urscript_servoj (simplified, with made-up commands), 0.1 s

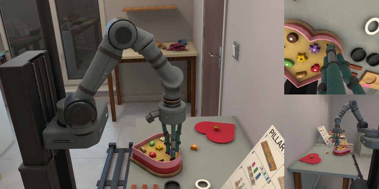R joints 64 -79 27 119 -10 40 -58, 439 -54 89, 0 0 -100, 89 -45 0, 24. Torso joints 738. Base. Camera 404 -950 696, -7 92 -38, 100 6 -6
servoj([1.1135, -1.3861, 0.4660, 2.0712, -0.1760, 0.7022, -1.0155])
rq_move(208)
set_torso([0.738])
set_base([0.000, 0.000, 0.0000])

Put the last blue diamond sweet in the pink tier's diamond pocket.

servoj([1.1199, -1.3907, 0.4860, 2.0780, -0.1668, 0.6707, -0.9700])
rq_move(214)
